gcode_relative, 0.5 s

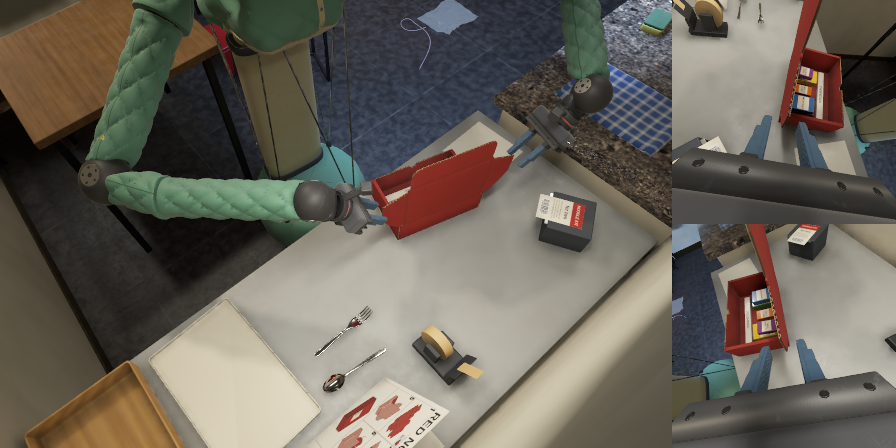R 732 -148 195, 11 70 -70, 99 -16 0, 35. L 795 237 194, -11 -70 -71, -99 16 0, 35. Base. Camera 1205 -505 1151, -45 23 -86, 54 84 -5

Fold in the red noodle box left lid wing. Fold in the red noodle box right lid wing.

T1 G91 G1 X3.1 Y17.9 Z-19.1 A0.0 B0.2 C0.6 S35.1
T2 G91 G1 X-4.7 Y-16.7 Z-18.4 A0.0 B0.2 C0.7 S34.6
